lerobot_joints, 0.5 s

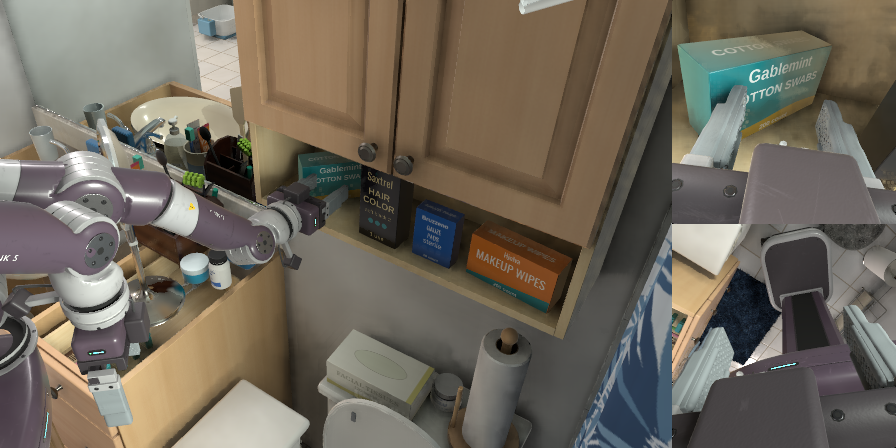R joints -49 12 -8 123 -1 54 49, 284 37 94, 0 0 -100, 0 -100 0, 94. L joints 17 10 86 39 -138 48 153, 603 460 58, 68 73 -8, 73 -68 1, 60. Torso joints 870. Camera 458 -473 703, 14 78 -61, 99 -17 1
{"right_j1.pos": -48.6, "right_j2.pos": 11.7, "right_j3.pos": -8.4, "right_j4.pos": 122.6, "right_j5.pos": -0.7, "right_j6.pos": 53.8, "right_j7.pos": 49.0, "right_grip.pos": 100, "left_j1.pos": 17.3, "left_j2.pos": 9.7, "left_j3.pos": 86.3, "left_j4.pos": 38.8, "left_j5.pos": -138.2, "left_j6.pos": 48.2, "left_j7.pos": 152.8, "left_grip.pos": 64, "t1.pos": 870.5}

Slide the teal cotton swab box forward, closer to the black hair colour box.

{"right_j1.pos": -48.5, "right_j2.pos": 11.9, "right_j3.pos": -8.6, "right_j4.pos": 122.6, "right_j5.pos": -0.7, "right_j6.pos": 53.9, "right_j7.pos": 48.9, "right_grip.pos": 100, "left_j1.pos": 19.5, "left_j2.pos": 19.5, "left_j3.pos": 79.8, "left_j4.pos": 31.4, "left_j5.pos": -128.6, "left_j6.pos": 48.6, "left_j7.pos": 144.5, "left_grip.pos": 64, "t1.pos": 870.3}
